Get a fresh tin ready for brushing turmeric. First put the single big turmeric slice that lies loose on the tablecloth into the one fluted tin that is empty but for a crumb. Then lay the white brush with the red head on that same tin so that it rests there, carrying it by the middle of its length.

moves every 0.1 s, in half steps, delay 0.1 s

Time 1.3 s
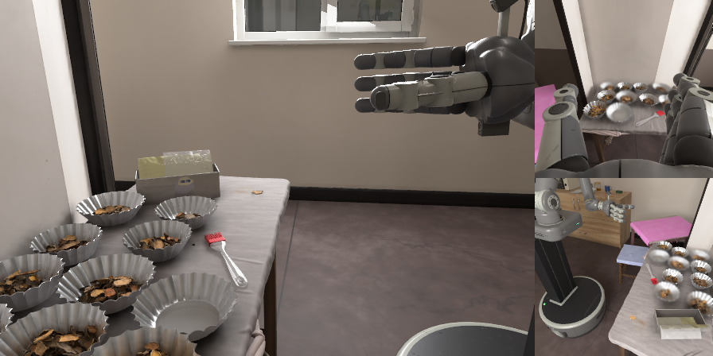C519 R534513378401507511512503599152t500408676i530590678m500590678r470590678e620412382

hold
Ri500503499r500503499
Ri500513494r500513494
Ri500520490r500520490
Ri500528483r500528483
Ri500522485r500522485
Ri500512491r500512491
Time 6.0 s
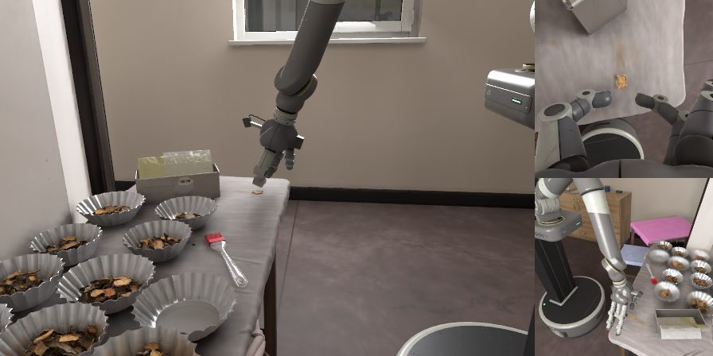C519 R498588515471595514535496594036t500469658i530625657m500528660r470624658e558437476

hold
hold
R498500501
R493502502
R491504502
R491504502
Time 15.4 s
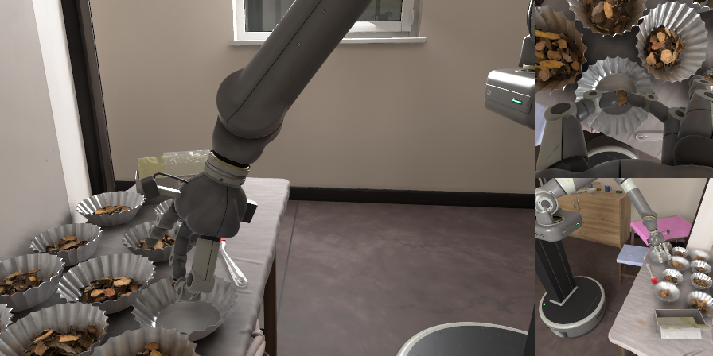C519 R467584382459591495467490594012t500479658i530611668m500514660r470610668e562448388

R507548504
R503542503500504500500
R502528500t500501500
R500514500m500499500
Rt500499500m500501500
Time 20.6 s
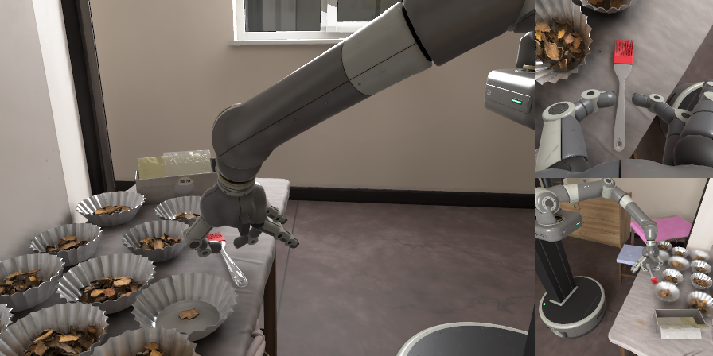C519 R480592427484589544593498538024t500475658i530625657m500523660r470624657e572482366

R500512502
R498510500
R498508500
R500508500
R502510500
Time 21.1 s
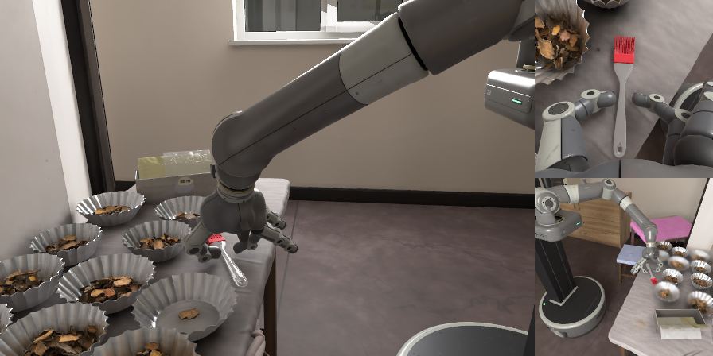C519 R480595427484589544593498538024t500475658i530625657m500523660r470624657e571485367

R500510500
R500510500
R500512500
R500500500
hold
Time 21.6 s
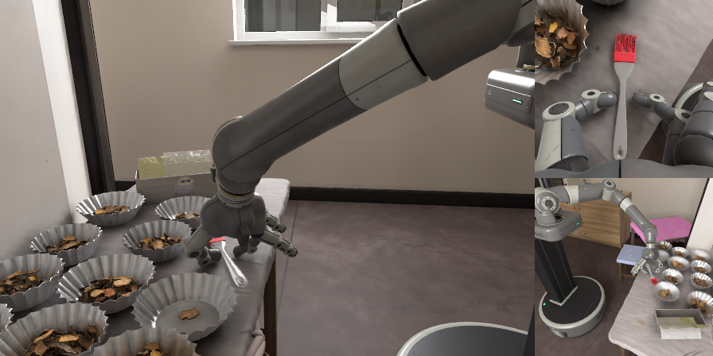C519 R480597427484588544593499538023t500476657i530625657m500523659r470624657e570486367

Rt500498502
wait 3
R502502500t500503501m500496500
Rt500504500m500495500
hold
Rt500504500m500495500
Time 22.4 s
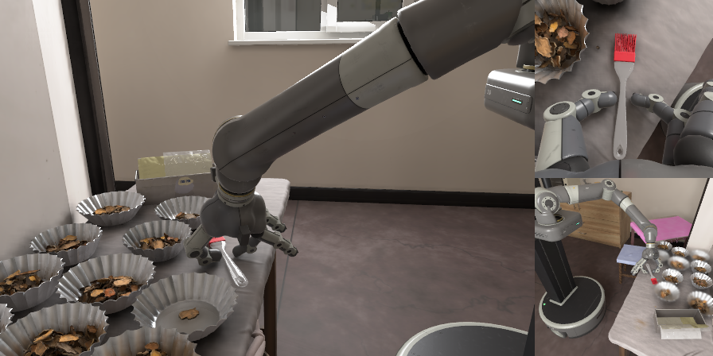C519 R480597427484589544593498538019t500477658i530625657m500520660r470624657e571485367

Rm500495500
Rm500495500
Rt500503500m500495500
Rt500503500m500495500
Rt500504500m500495500
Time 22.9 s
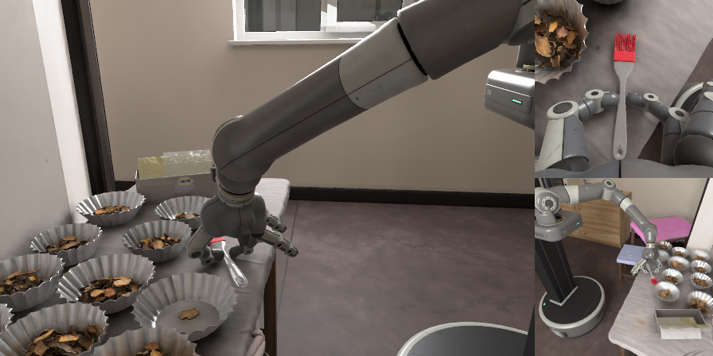C519 R480597427484589544593498538009t500481657i530625657m500513660r470624657e571485367

Rt500499500m500499499
Rt500501499i500497502m500496497r500498503
Ri500495505r500496503
R500500502t500503499i500494505m500495498r500495504
R500492502i500494505r500494505
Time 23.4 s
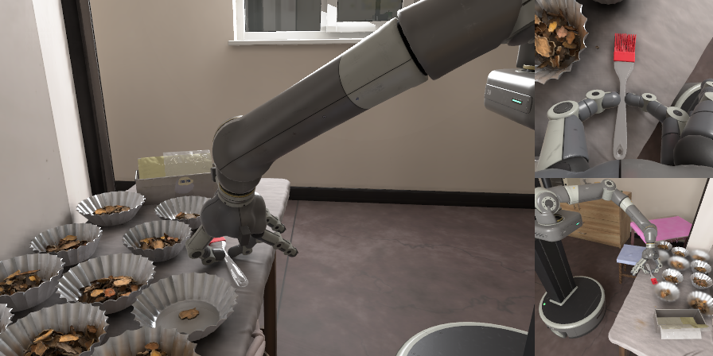C519 R480597427484589544593498538005t500482657i530622659m500511659r470623658e571486367

R500486500r500497503
R500486500t500504499i500495503m500495498r500496503
R500488500t500504498i500493505m500494497r500492505
Rt500505498i500492505m500493497r500492506
Ri500492505m500492496r500492505
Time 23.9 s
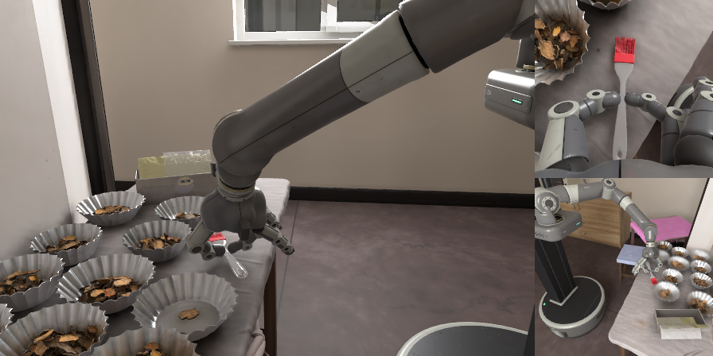C519 R480594427484589544593498538005t500483658i530614665m500511660r470615664e571484367

Ri500492505r500492505
Rt500505497i500492505r500492505
Ri500492505r500492505
Ri500492504r500492504
Rr500493504
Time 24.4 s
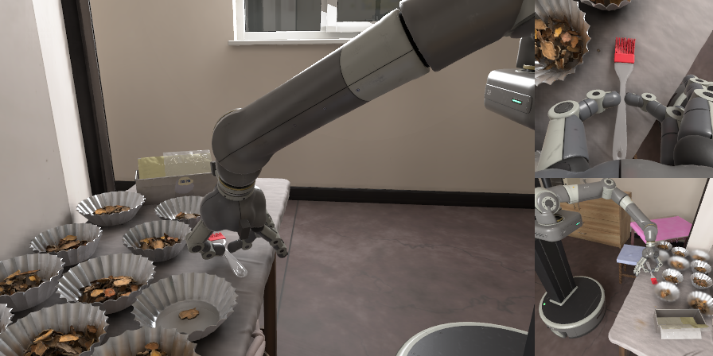C519 R480594427484589544593498538005t500483658i530602673m500511660r470603672e571484367

Ri500496502r500494503
R500496500
R500482500
R500464498
R500446494502498500500
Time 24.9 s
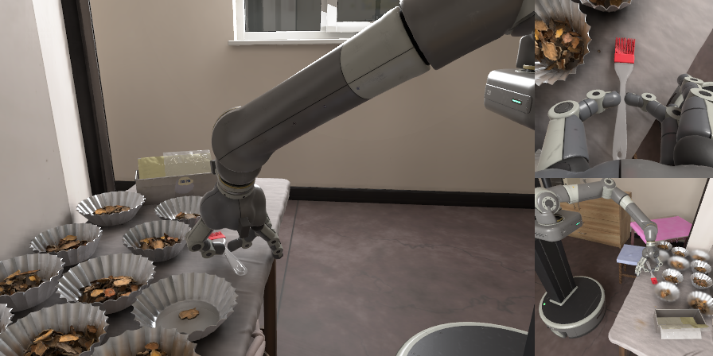C519 R480593427484589544593498538005t500483658i530596676m500511660r470595676e571482367

R498434485502494500500
R492432459502492500500
R488440435504492501500
R482460415506490501500t500507497i500499500m500490495
R482480402504490501500t500508496m500488494
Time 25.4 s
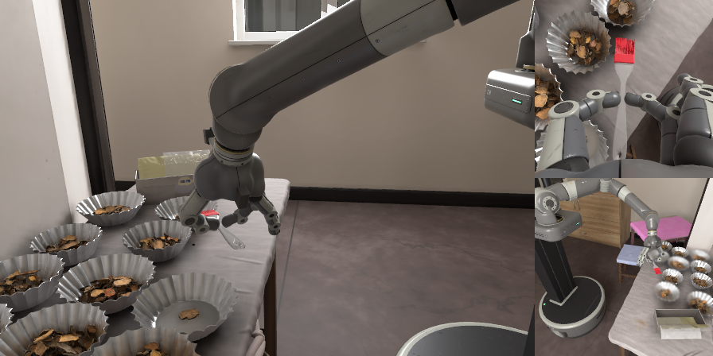C519 R478576418481588544590498543005t500483658i530595676m500511660r470595676e578474363

R482496400503490503500t500509495m500487492
R481504404503490503500t500506497i500499500m500491495r500499500
R484514417504492501500t500505497
R486520434502494500500
R492526459t500506496i500501500
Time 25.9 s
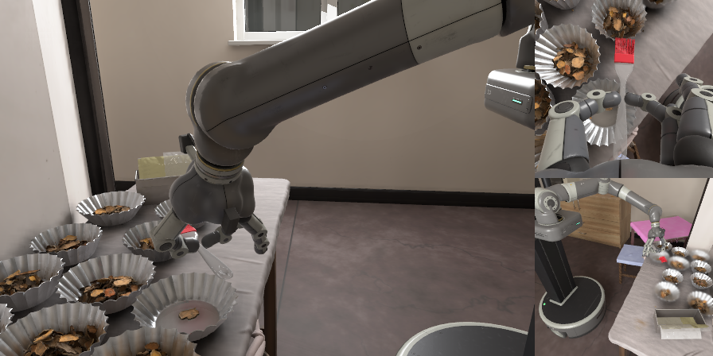C519 R473575392475585546586498551004t500483658i530593677m500511661r470594677e582480359

R496526483r500501500
R499518496t500505497m500492495
hold
hold
hold
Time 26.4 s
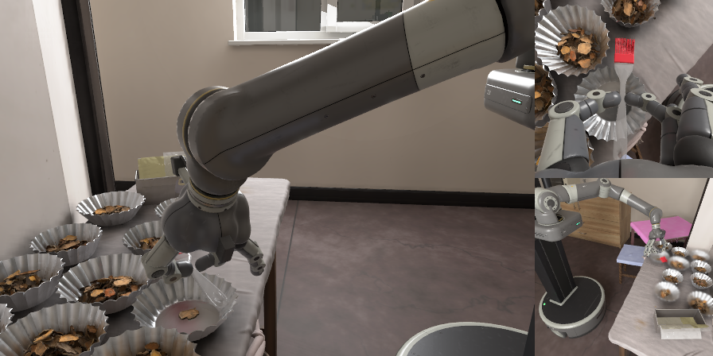C519 R472580387475585546586498552005t500483658i530595676m500511661r470595676e581484359

R501516502
R505532505
R503534505
R502526500t500504498m500494497
R500516500t500501499m500498499
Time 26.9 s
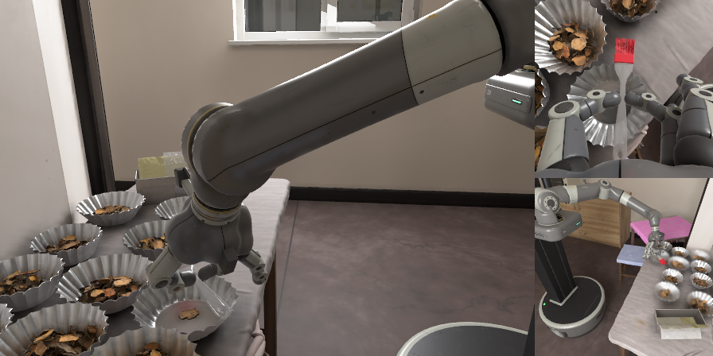C519 R472585387475585545586498552005t500483658i530595676m500511661r470595676e581487359

R500506500t500499500m500501500
Rt500498500m500502500
Rt500496500m500504500
Rt500492500i500510495m500510500r500510495
Rt500495500i500517491m500508500r500517491
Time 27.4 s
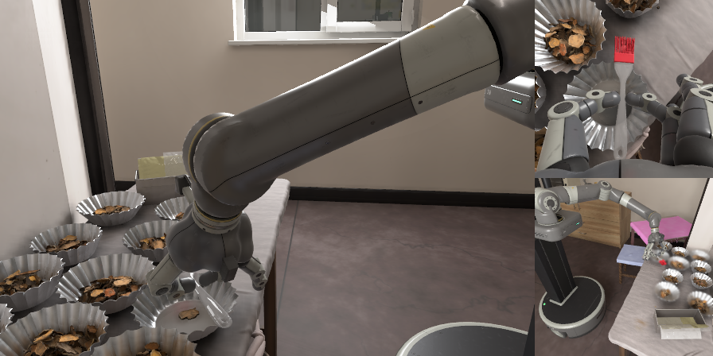C519 R473587387475585545586498552008t500482658i530595676m500513661r470595676e581489360

Ri500520488r500519489
Ri500516489r500516489
Ri500514490r500512491
Rt500501500i500510492m500500499r500510492
Rt500501500
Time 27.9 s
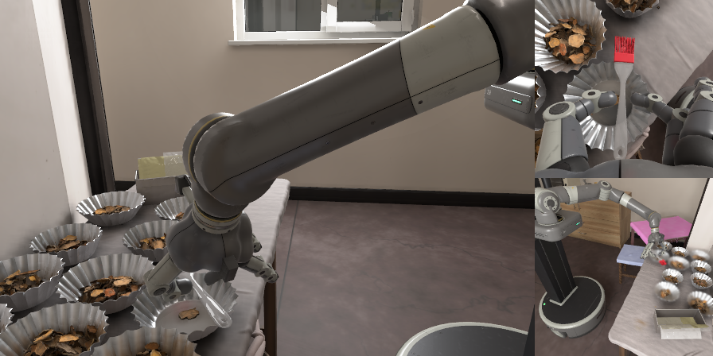C519 R473587387475585545585498552021t500476658i530618662m500520661r470618663e581489360

Rr500503497
hold
Ri500501499r500501498
R500498500t500496500m500504500r500504496
R500490500
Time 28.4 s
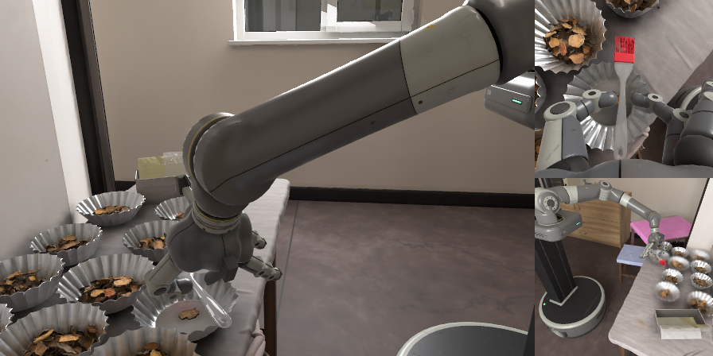C519 R473587387475585545585498552020t500477658i530624658m500520660r470621660e581489360

R500476500m500504500r500505496
R502458500t500489501m500510500r500505496
R503442503t500486506m500518511r500503497
R511424505t500480516m500523518
R525416508t500476516m500520514r500501499
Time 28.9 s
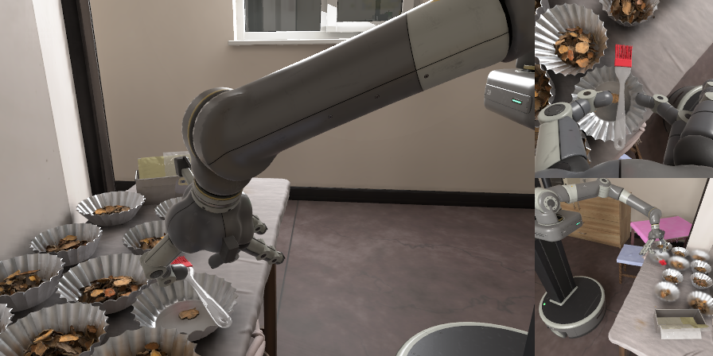C519 R473578387474585545585498552041t500468660i530624657m500532663r470624657e582483359

R546418514500500500500m500515507r500503497
R562426522m500508502
R572434525r500503497
R576444526
R568452524t500500499
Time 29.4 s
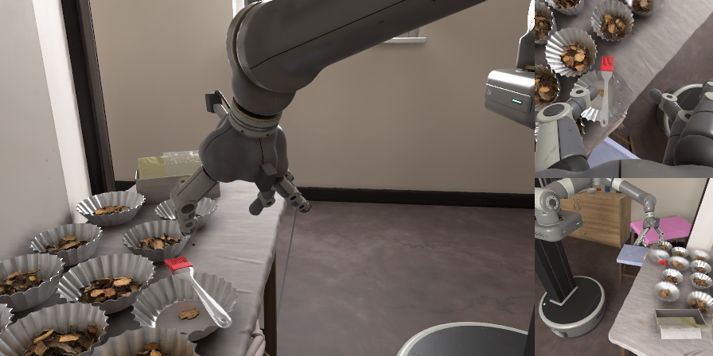C519 R486557392474586544585499552089t500442677i530624657m500555678r470623659e597465354

R559460519
R542470515
R529480509
R515490506
hold
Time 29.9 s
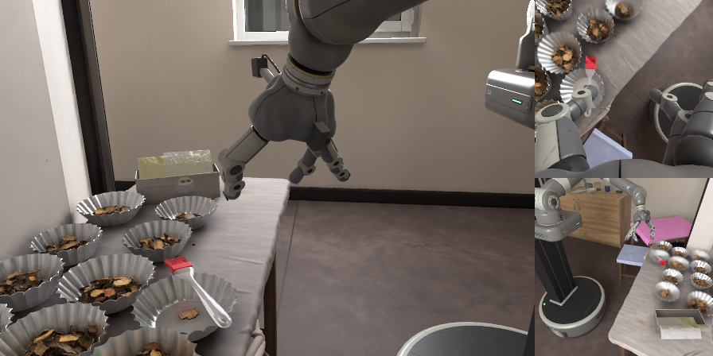C519 R501547396474586545585499552089t500443676i530624657m500555678r470622659e611454353

hold
hold
hold
hold
hold
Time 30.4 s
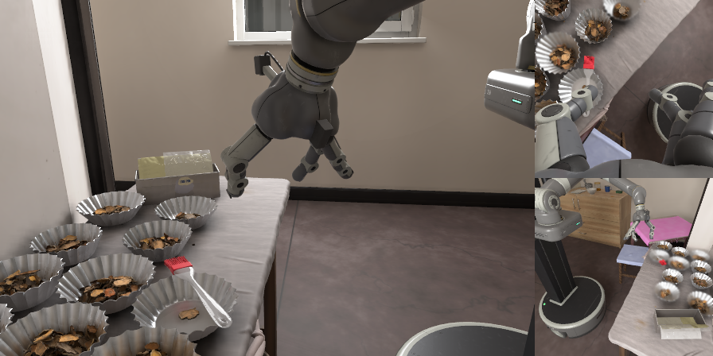C519 R501547397474585545585498552089t500443676i530624657m500555678r470622659e611454353

hold
hold
hold
hold
hold
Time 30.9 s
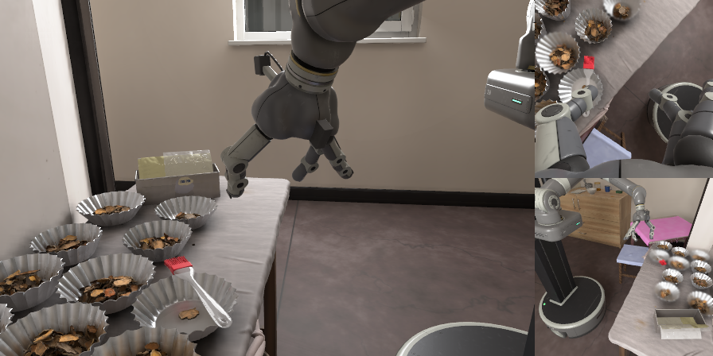C519 R501547397474585545585498552089t500443676i530624657m500555678r470622659e611454353

done
